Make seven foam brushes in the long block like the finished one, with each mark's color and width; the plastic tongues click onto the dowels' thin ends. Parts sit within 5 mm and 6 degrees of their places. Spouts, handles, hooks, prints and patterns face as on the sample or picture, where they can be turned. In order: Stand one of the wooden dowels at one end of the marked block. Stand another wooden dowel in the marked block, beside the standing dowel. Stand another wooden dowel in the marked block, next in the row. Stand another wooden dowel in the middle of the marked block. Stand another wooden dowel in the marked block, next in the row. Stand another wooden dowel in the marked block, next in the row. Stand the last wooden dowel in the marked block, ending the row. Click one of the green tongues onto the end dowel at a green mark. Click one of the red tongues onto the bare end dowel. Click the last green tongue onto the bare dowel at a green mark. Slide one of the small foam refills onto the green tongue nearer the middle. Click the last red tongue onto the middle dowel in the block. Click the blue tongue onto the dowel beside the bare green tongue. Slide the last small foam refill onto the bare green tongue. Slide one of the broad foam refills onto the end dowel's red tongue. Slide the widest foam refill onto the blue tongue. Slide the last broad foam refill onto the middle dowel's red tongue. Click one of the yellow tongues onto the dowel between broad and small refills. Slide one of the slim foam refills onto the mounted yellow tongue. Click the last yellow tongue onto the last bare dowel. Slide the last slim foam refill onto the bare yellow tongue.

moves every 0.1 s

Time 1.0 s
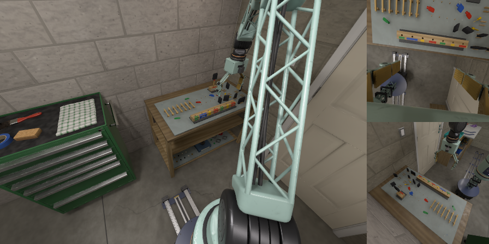C544 R581638471500600500588500547176e561485377

hold
B505500500
B517500500
B532500500
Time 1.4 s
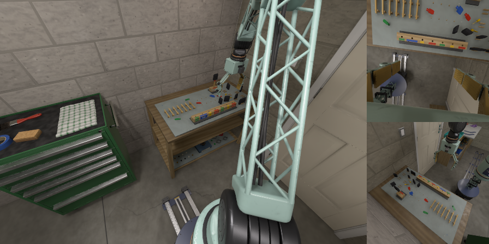C544 R581638471500600501588500547176e561485377

B544500500
B550500501
B549500501
B541500500
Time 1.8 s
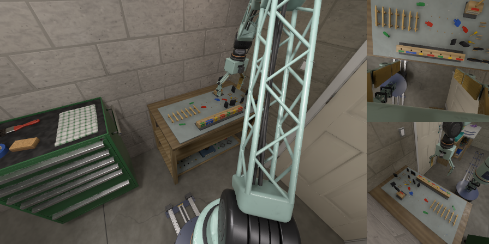C544 R581639471500600500588500547176e561485377

B528500500
hold
hold
hold
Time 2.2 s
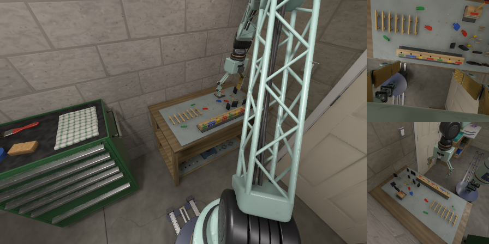C544 R581638471500600500588500547176e561485378

hold
hold
hold
R497499502499500500460
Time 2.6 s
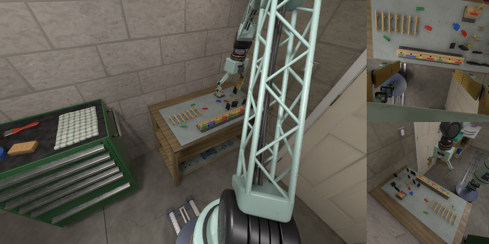C544 R581638471500600500588500547176e561485377

R494499504498500499460
R487498509496500498460
R480498513494500497500
R469499521494500496460
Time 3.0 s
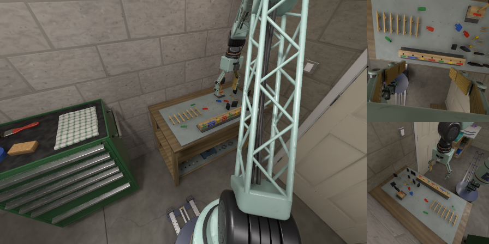C544 R575637475503600494588501547143e557488381

R460502526493500496460
R458509528493500496460
R460516527493500496460
R464524524494500496460
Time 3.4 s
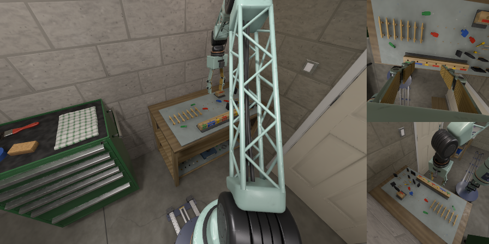C544 R560640485508598484588500547093e546501394

R467530522494500497460
R472538519494500497460
R475544517495500497462
R476549515495500497500
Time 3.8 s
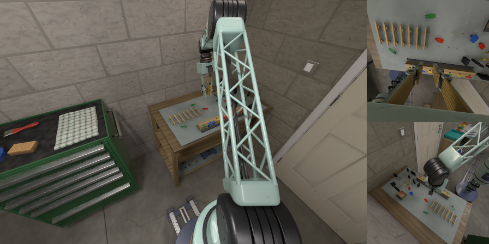C544 R546657494513596474589500546028e537523409

R479551514494500497500
R480551514495499497500
R481548513495499497500
R482544511496500497500
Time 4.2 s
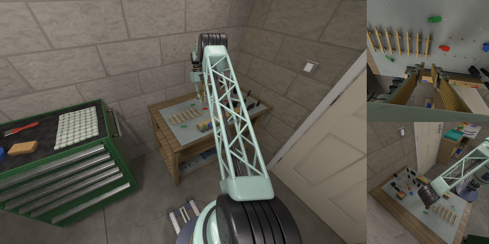C544 R537678500518592465588501547026e529550421

R483543511496500497500
R486538509496500497500
R492532507495500497500
R497524503495500497500
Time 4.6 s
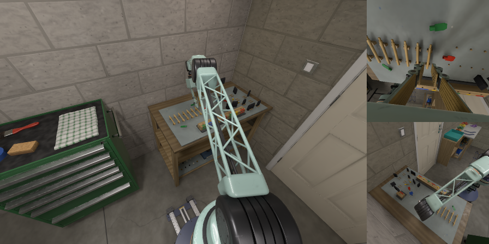C544 R532692503522588458589501546026e524578427

R499515500497500498500
R500508499498500499500
hold
hold
